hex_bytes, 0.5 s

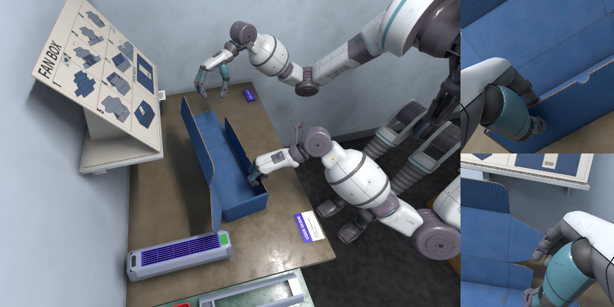R -85 611 784, -8 88 -46, -96 -19 -20, 50, tips 21 23 153, 30 93 155, 6 93 154. L 87 755 471, -24 97 1, 92 22 31, 2, tips 21 -51 153, 30 -75 154, 6 -72 154. Base. Camera 846, -2 79 61, 100 3 0

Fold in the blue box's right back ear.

8008008008008008009468008008008008008008008008007FD804811800800800FFF83368A7397F48FE78B80B88D7BA800800800
